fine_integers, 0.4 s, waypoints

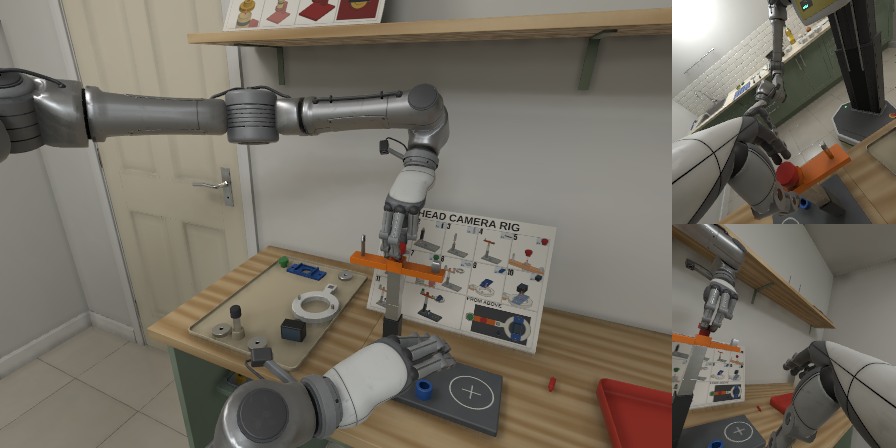R 709 78 224, 46 59 -66, 75 14 64, 104, tips 9 -10 133, 25 112 135, 6 113 135, -11 113 131. L 720 312 310, 0 0 -100, 38 93 0, 47, tips 13 -19 134, 26 -82 136, 7 -83 135, -11 -44 70. Base. Camera 640 -343 624, -5 92 -38, 100 5 -1
70893,7826,22384,15830,23346,12681,10370,875,-1001,13306,2485,11234,13489,646,11277,13532,-1136,11320,13131,72018,31166,30997,-6016,-30797,62,4658,1342,-1940,13441,2577,-8173,13586,717,-8263,13500,-1075,-4395,7015,0,0,0

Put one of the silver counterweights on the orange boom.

70874,7813,22399,15832,23346,12680,10370,877,-993,13308,2491,11221,13493,655,11266,13535,-1140,11305,13136,72080,30920,30953,-6008,-30800,56,4649,1291,-1883,13424,2584,-8132,13586,689,-8296,13513,-1078,-4297,7127,-5,0,2
